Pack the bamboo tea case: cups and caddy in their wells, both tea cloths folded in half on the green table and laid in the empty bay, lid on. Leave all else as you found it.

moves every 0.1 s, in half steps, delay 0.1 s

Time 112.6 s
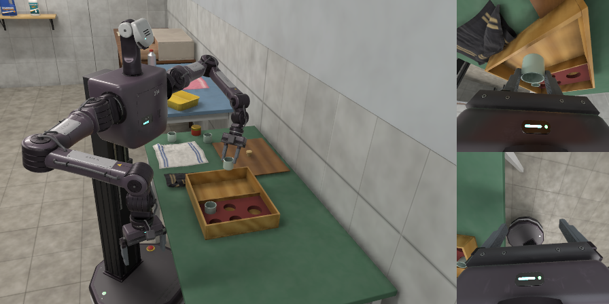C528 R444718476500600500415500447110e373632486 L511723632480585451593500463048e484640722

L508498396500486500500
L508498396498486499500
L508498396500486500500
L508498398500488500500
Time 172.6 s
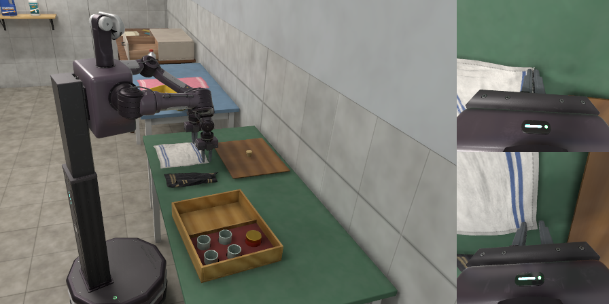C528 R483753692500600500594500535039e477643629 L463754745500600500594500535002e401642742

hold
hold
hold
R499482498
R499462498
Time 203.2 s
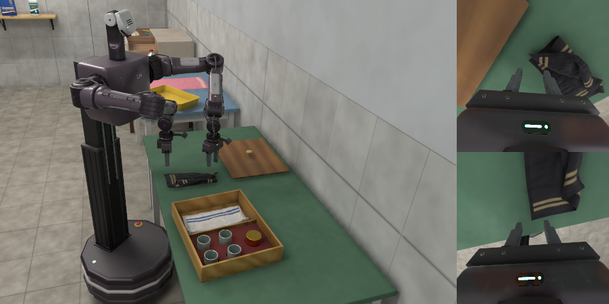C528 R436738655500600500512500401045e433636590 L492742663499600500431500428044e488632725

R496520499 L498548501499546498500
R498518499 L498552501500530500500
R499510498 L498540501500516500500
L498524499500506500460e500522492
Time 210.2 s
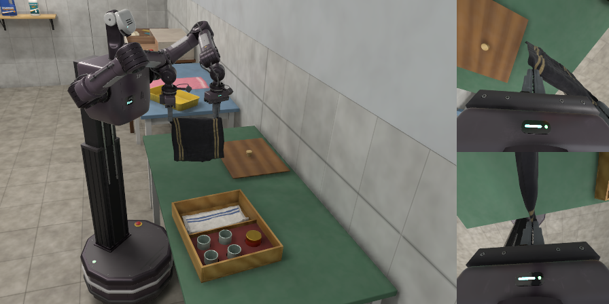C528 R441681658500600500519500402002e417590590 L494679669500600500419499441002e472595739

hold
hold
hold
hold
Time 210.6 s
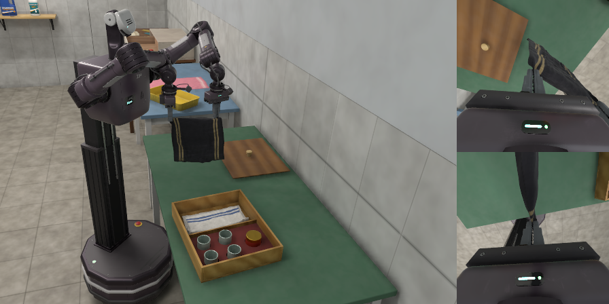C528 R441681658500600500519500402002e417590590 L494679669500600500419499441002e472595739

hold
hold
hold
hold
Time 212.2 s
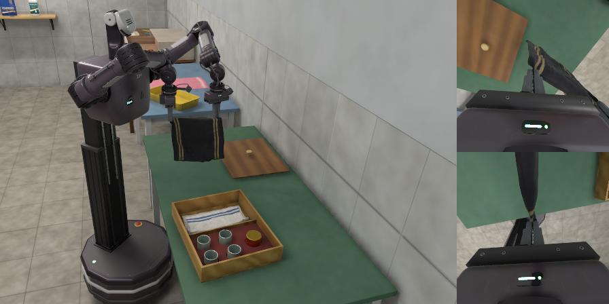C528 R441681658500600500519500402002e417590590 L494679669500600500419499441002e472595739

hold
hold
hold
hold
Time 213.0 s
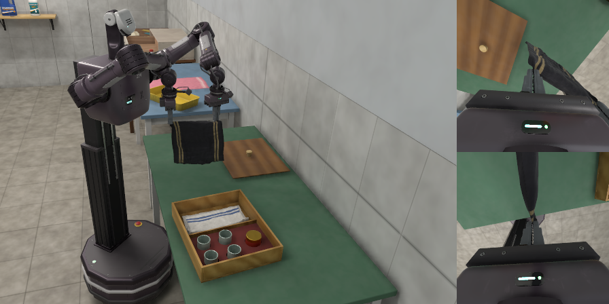C528 R441685655500600499519499402002e418592588 L494684666500600500420500440002e474596735

R509558446 L509556446
R510554436 L510552436
R511544422 L511542422
R515536411 L515534411e513516402
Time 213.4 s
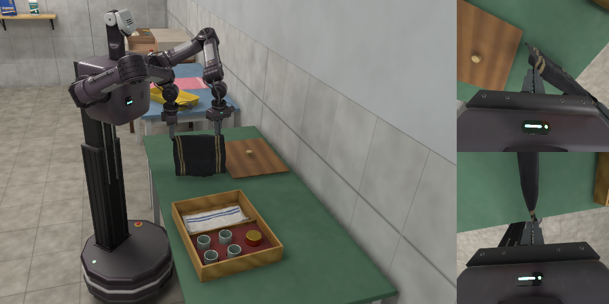C528 R445699641500600500519500402002e417599577 L498698653500600500420500440002e481601717

R516532405 L516530405
R516530405e466510451 L516530405
R518530407 L518530407
R518530407 L517530409
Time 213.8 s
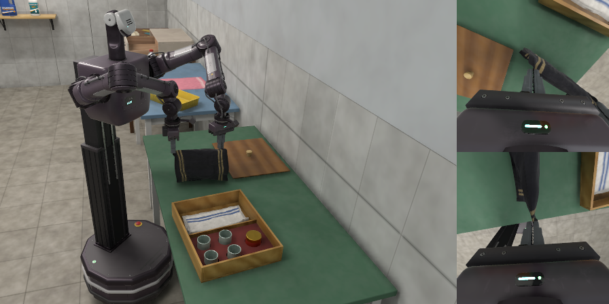C528 R449707620500600501519501402002e410602565 L502705631500600500420500440002e481606695

R516538413 L518538414
R515550423 L515550423
R510564443 L512564441
R507572460 L509572461e485574442
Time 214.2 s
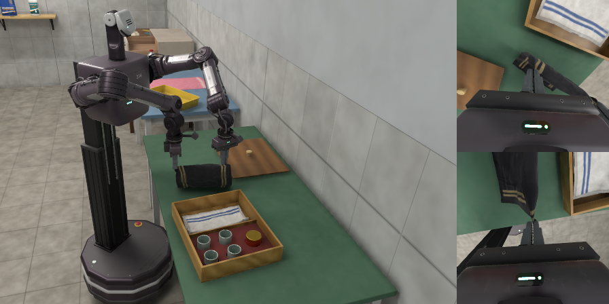C528 R453715604500600501519501402002e406607560 L506713615500600500420500440002e479614680

R505566476 L504566478e489568459
R503552488 L503550488e491556473
R501526496 L501526496
R498506501e501514496
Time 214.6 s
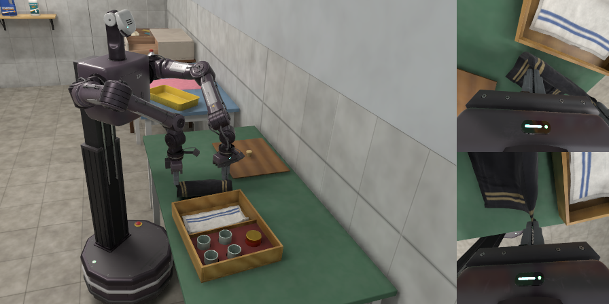C528 R454729597500600501519501402002e409615558 L507728608500600500420500440002e476627671

R497498503
hold
hold
hold
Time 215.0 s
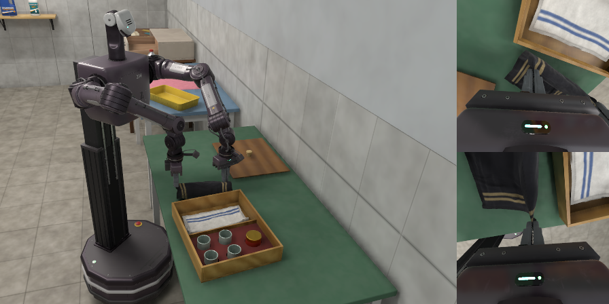C528 R454731597500600500519500402002e409616557 L507729607500600500420500440002e476629670

R499498504 L498500506
R501498504 L500500508
R501498504
hold
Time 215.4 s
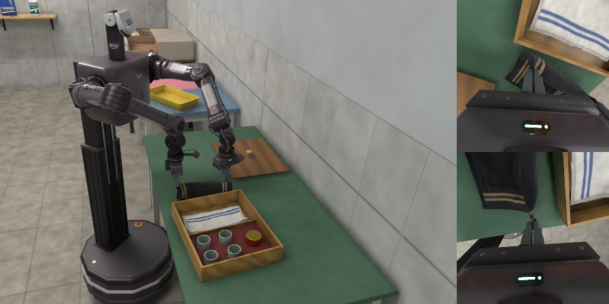C528 R454731597500600500519500402002e409616557 L507729608500600500420500440002e476629671

hold
hold
R502500523500506500500 L504504516500506500500
R508504546500510500500 L508510529500510500500
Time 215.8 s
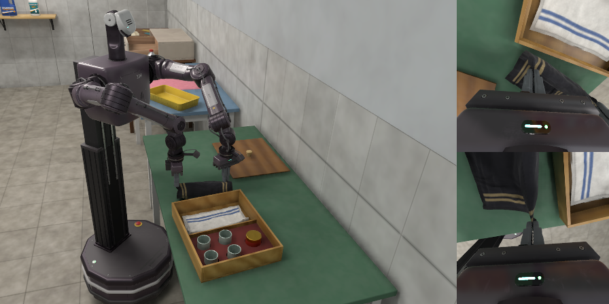C528 R454731597500600501519501402002e409616558 L508729608500600500419500441002e477629671

R512510561498514499500 L513514541500514500500e518518526
R511516572498514499500 L515520550500514500500e522518533
R509522573500512500500 L510528555500512500500
R504526568500510500500 L505530555500510500500
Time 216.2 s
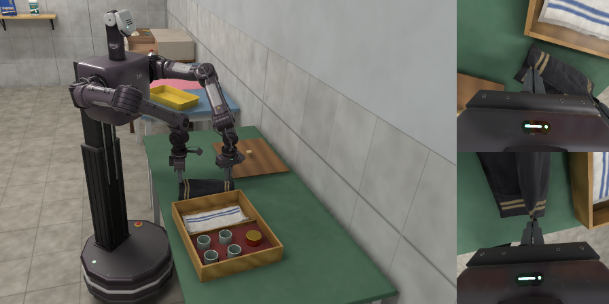C528 R457734611500600500509500400002e417620564 L511733617500600500414500449002e480630677

R500530560501506498500 L501532554500506500500
R498534558 L497534555500504500500
R497536553 L495536555e513528541
R497538549500502500500 L496536551
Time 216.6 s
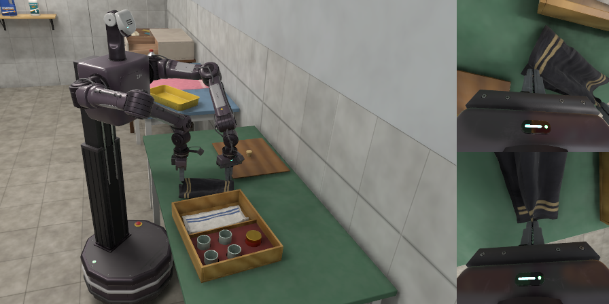C528 R457742626500600500505500400002e426629574 L511742631500600500412500453002e486633690

R495536540 L496536543
R495534532 L495532532
R496530522 L493530525
R496524515500500500528 L495524517500500500528
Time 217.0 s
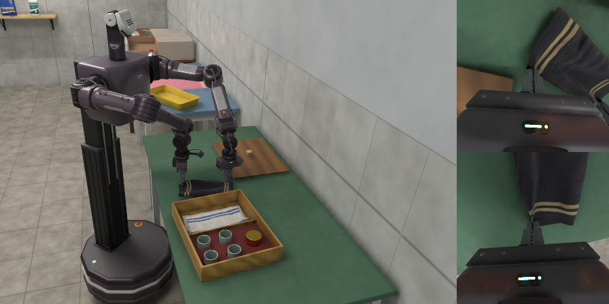C528 R457750633500600500504500400002e429636581 L511750639500600500412500453002e487637695

R496514507 L498514508
R498506501
hold
L496498499
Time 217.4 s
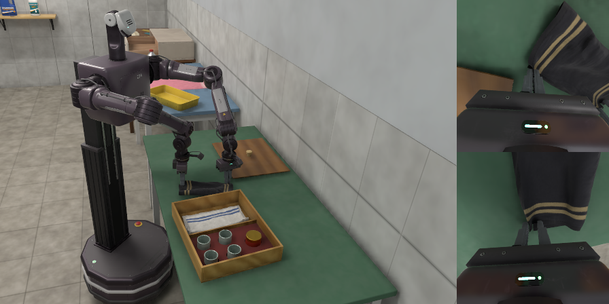C528 R457752634500600499504500400030e430637582 L511752640500600500412500453012e487638696

hold
hold
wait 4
R496498499 L497498497
L495498496
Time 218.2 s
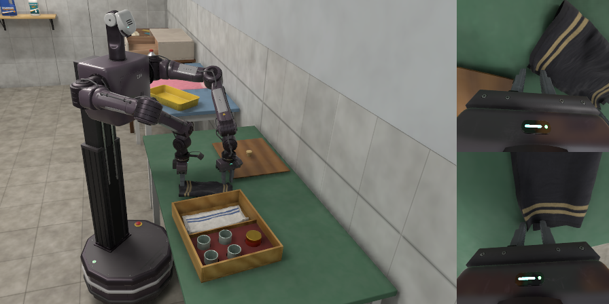C528 R457752634500600500504500400030e430637582 L511752639500600500412500453030e487638696

R497500497
hold
hold
R498476501e499478498 L498474501501498498500
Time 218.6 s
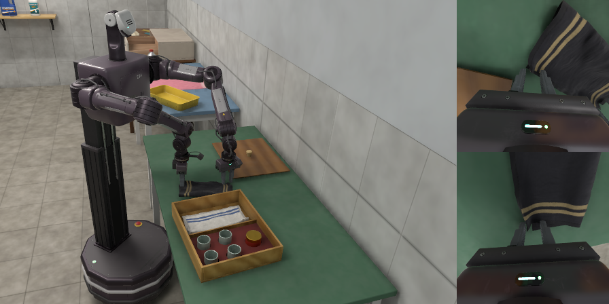C528 R457752634500600500504500400030e430637582 L510752639500600500412500453030e487638695

R498450499500500500504 L498450499501492498504
R498430491 L498430491500482500500
R497426482500498500506 L497426482500470500500
R499446466 L498444464500456500500
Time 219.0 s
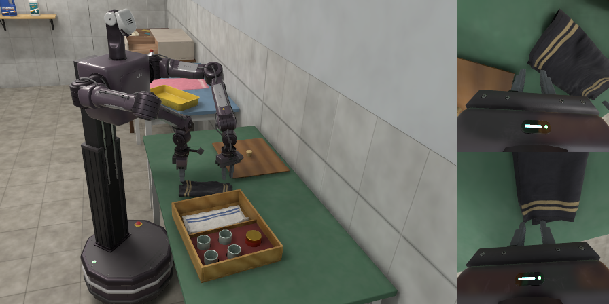C528 R457741633500600500504500400031e428628578 L511741638500600500417500445030e488631698

R499474452 L497474451502444501500
R501492446 L496492447502440501500
R501498446 L497498445500440500500
R498500448500498500500 L498500448500440500500
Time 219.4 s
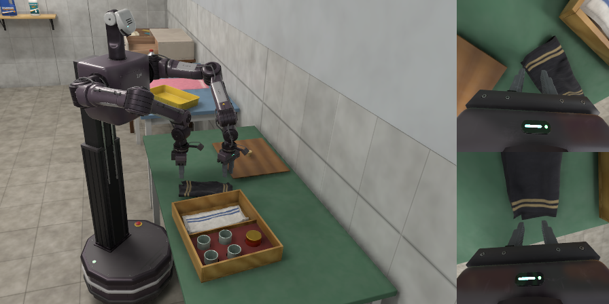C528 R457735623500600500505500400036e423624570 L511735627500600501447501415034e485635689

R498500448500498500503 L498500449500440500500
R500500450 L495500451501442498500
R500500454500500500504 L497498453501448498500
R501498465 L497500466498460499500
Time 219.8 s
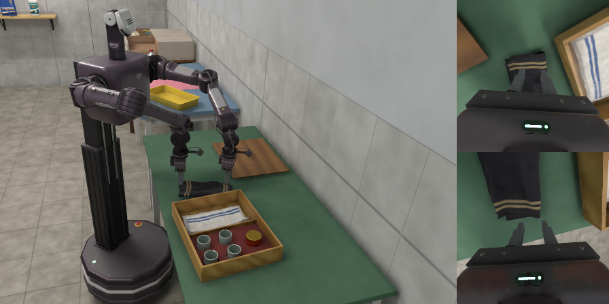C528 R457736611500600500506500400040e418623564 L510736616500600501489501401034e480640677

R500498477 L498500479498472499500
R498500491
L498496501
L497496503500500500500
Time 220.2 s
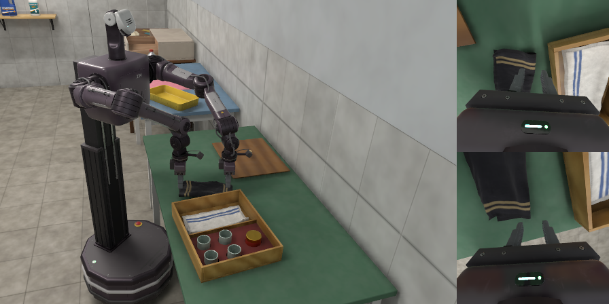C528 R458736607500600500506500400040e416623563 L511736611500600500506500400034e478641673

hold
hold
hold
hold
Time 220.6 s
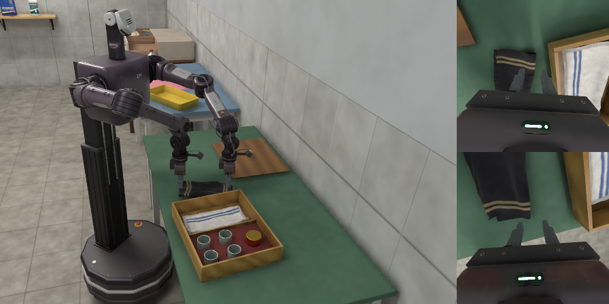C528 R458736607500600500506500400040e416623563 L511736611500600500506500400034e478641673

R499498504 L498500506
L498500508
hold
hold
hold
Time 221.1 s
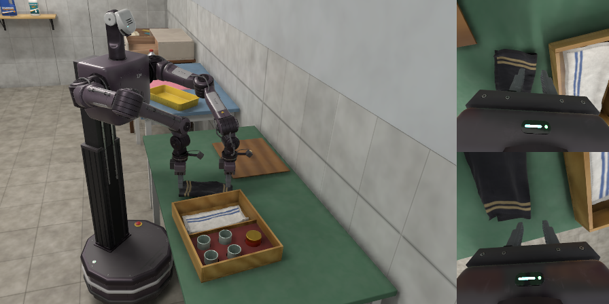C528 R458736607500600500506500400040e417623563 L511736612500600500506500400034e478641674

R498500508500488500500e507494510
R497502518500476500500
R498504531501462498500
R497508539501450498500
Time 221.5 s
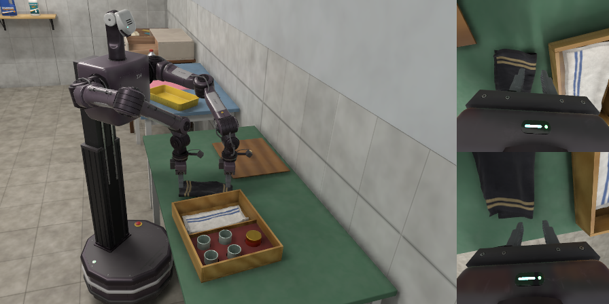C528 R458737611500600500523500403040e419622566 L511736611500600500506500400034e478642674

R496510545498442499500
R497510547498440499503 L497498503
R497508547500440500500
R495508546500438500500
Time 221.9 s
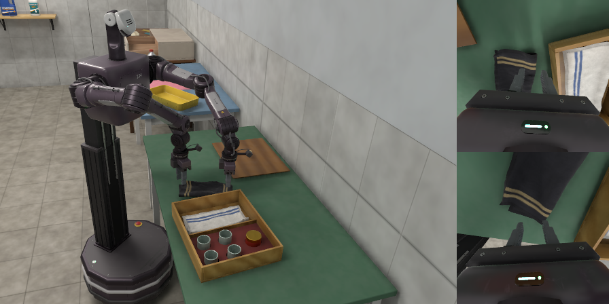C528 R457739620500600500563500423040e424621574 L511736612500600500506500400034e478642674

R495510546500438500500e524494546
R496510545500440500500e522494546
R495510546500440500500e521496545
R495512546500438500500e520500547
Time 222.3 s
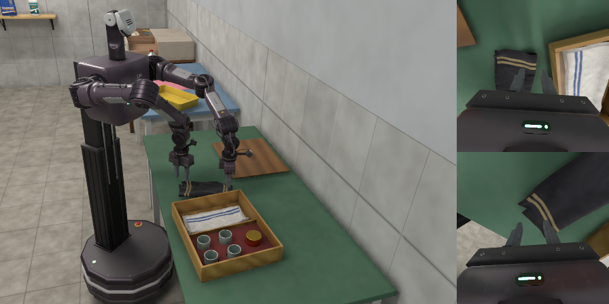C528 R456741630500600500592500460043e429620584 L511736612500600500506500400034e478642674

R496520543500440500500e517516536
R497530539500444500500e515544521
R497540524500460500500e510556507
R497544510501478498500e505554497
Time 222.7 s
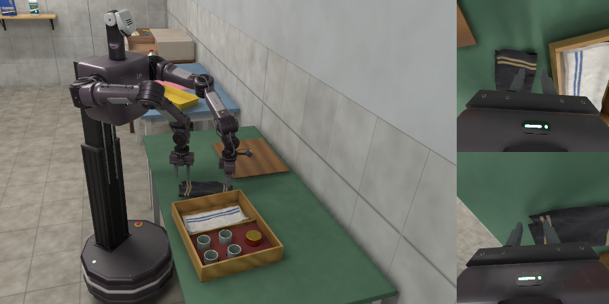C528 R456748638500600500600500499043e433627590 L511736612500600500506500400034e478642674

R497536503e501548496
R498524499500498500460e500534494
R498512499500500500460e498528491
R498504499500500500460e496518491
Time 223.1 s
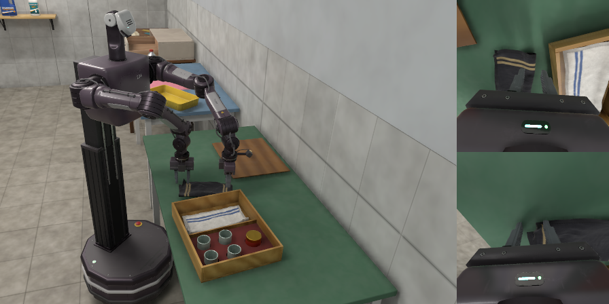C528 R456754639501600500600499503038e433635588 L511736612500600500506500400034e478642674

R496502499500500500461
hold
R494502500
hold
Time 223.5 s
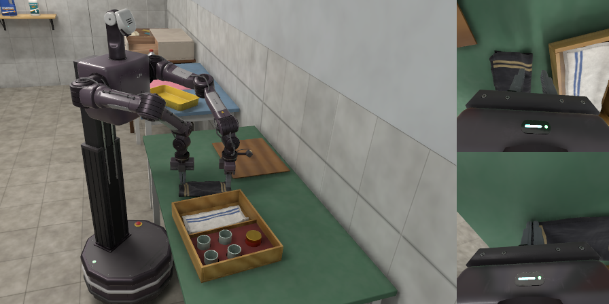C528 R457754639501600500600499504002e432636588 L511736612500600500506500400034e478641673

hold
hold
R495486495
R499472489
R505466476
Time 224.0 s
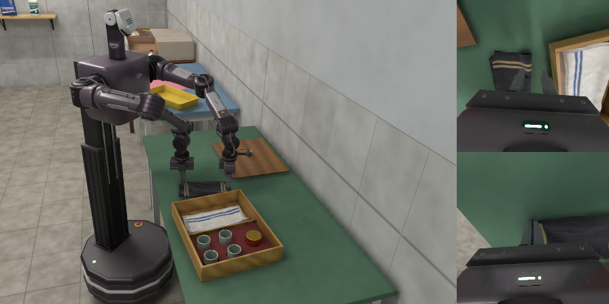C528 R457751637501600500600499504002e432633586 L511736612500600500506500400034e478641673

R506468464
R508472458
R507480460
R503502482
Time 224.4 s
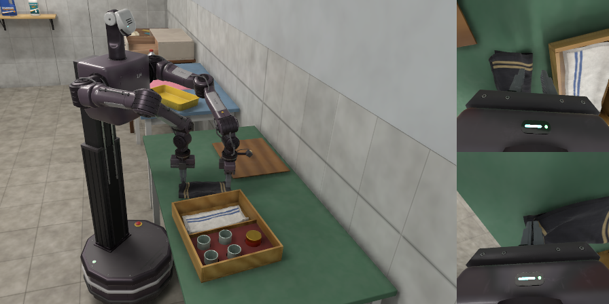C528 R458746629500600500600500504002e429628580 L511736612500600500506500400034e478641673

R500524508
R499530518
R498526516500500500528
R497516510
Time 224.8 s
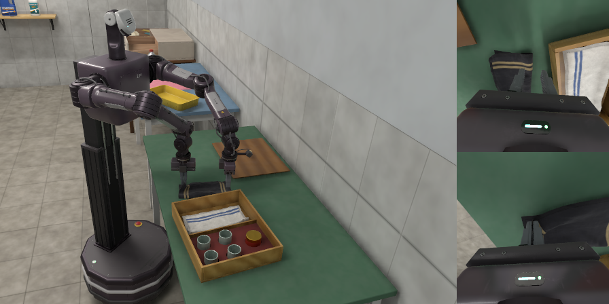C528 R459750631500600500600500504002e430631582 L511736612500600500506500400034e478641673

hold
hold
hold
hold
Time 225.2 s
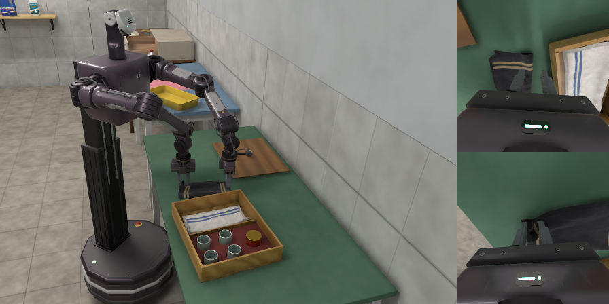C528 R459752632500600500600500503030e430633583 L511736612500600500506500400034e478641673

hold
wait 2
R498500499
hold
R498486499500502500500
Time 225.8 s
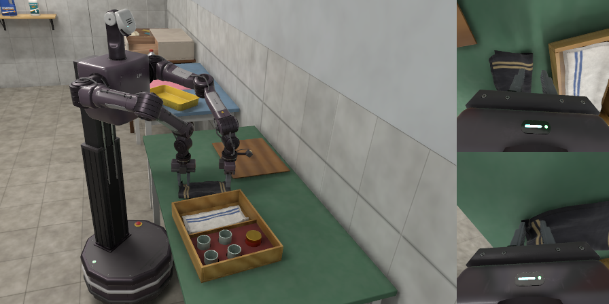C528 R459752632500600500600500504030e430633583 L511736612500600500506500400034e478641673

R498460499500506500500
R498438493500516500504
R498426485500530500500
R498438479500546500506
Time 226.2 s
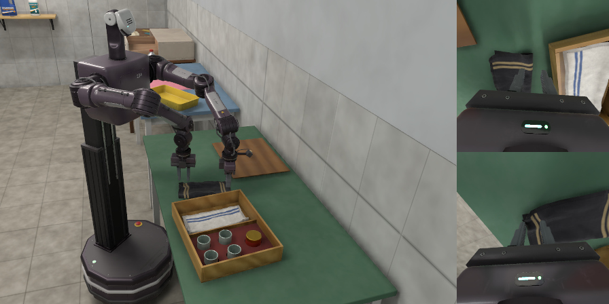C528 R459740630500600500600500491030e428626579 L511736612500600500506500400034e478641673

R497464472500558500500
R499484466500564500500
R499494466500566500500
R499500466500566500500
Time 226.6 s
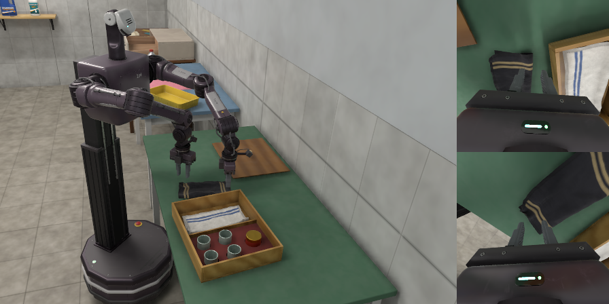C528 R459735624501600500587500452036e424626573 L511736612500600500506500400034e478641673

R499502466500564500500
R499502466500564500503
R498500468500566500500
R498500468500564500500e485508481
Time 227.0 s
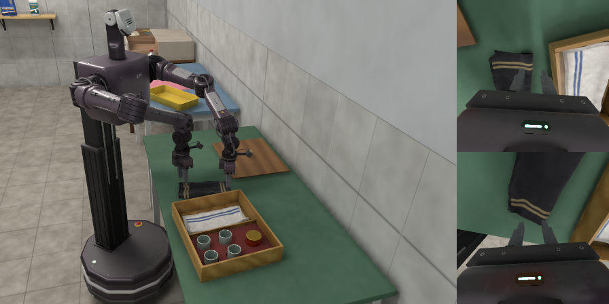C528 R459736616500600500548500412037e419630564 L511736612500600500506500400034e478641673

R500500469500562500500e486506484
R501500475500552500500e487510486
R499500483500538500500e489512487
R498498491500522500500
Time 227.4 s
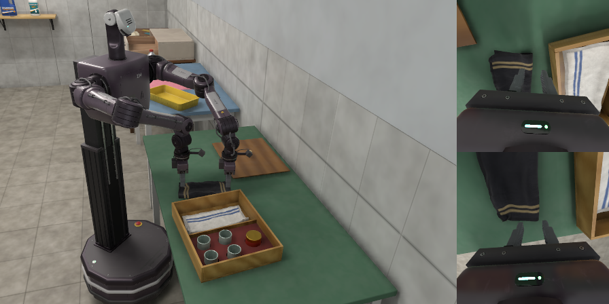C528 R459736610500600500513500401039e416631561 L511736612500600500506500400034e478641673

hold
hold
hold
R495516496498496499500 L502514509501496498503
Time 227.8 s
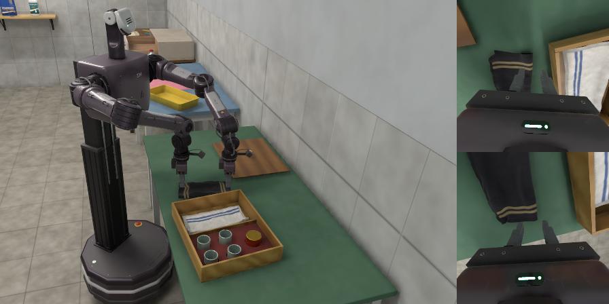C528 R459736609500600500507500400039e415632560 L511736612500600500506500400034e478641673

R492536492498492499500 L504534514501492498506
R492552492500492500500 L504552514498492499500
R493558494500494500500 L504558509498494499500
R495552496 L500552506
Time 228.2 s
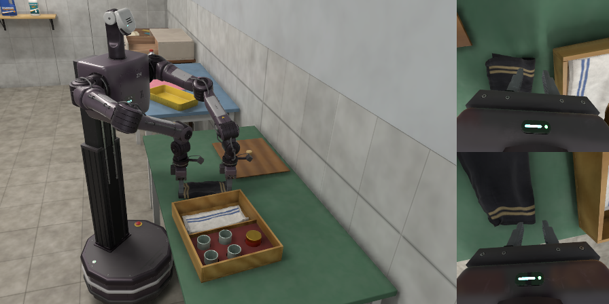C528 R458746607500600500512500401039e416638561 L512746613500600500512500401040e476648672

R498540499 L497540503
R498528499 L496528505
R498520501500500500461 L497516503500500500460
R499510502 L496508505
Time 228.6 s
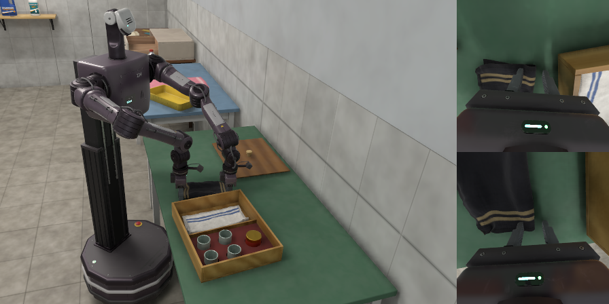C528 R458754607500600500512500401039e416642562 L513754613500600500512500401040e472653668

hold
R498504501
hold
L495502503
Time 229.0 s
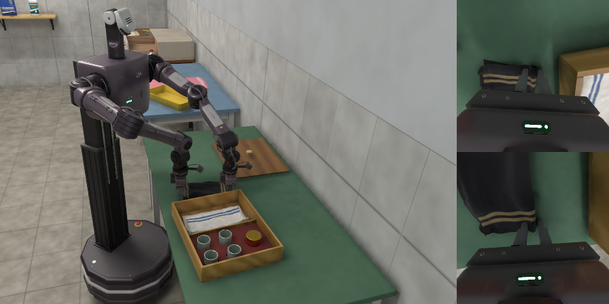C528 R458754608500600500513500401007e416642562 L513754614501600500512500401007e471653668

hold
hold
hold
R498480501 L495480503
R497454503 L495454505
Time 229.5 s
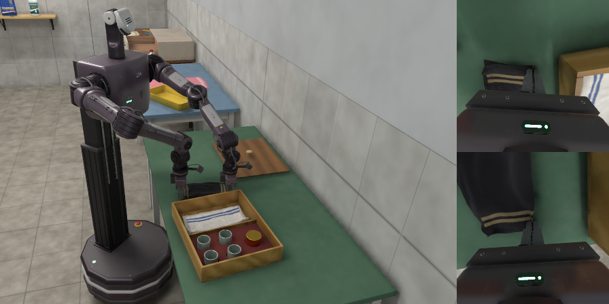C528 R458753607500600500512500401002e416641562 L513753614500600500512500401002e472652669

R499426510 L494426513
R495410517 L492408521
R494400523e500444500 L494398523e530434540
R495400524 L494398523e520428533
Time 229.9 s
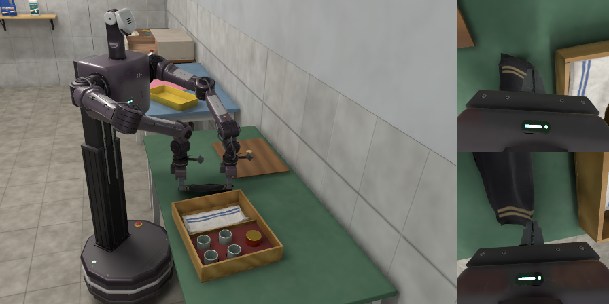C528 R458737609500600500512500401002e415631560 L512737616501600500512500401002e482639680

R496400522 L494400523e513422527
R497402520e499428512 L494400523e506418524
R496400522e498410522 L493400525500498500500e499416525
R493406525500496500500e494418523 L491406533500496500500e496424530
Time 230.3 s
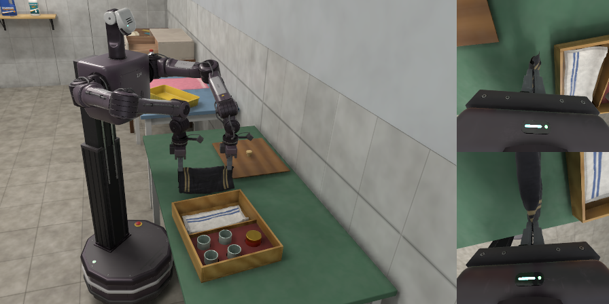C528 R457715614500600500512500401002e414615562 L511714620501600500512500401002e484620688

R489422532500488500500e496442522 L485420552500490500500e499432548
R485442537499482502500e499454525 L476442572500482500500e506452568
R483470539499476502500e504460530 L469472587499474502500e506468583
R482492541500470500500e509474527 L467492595499470502500e502478588
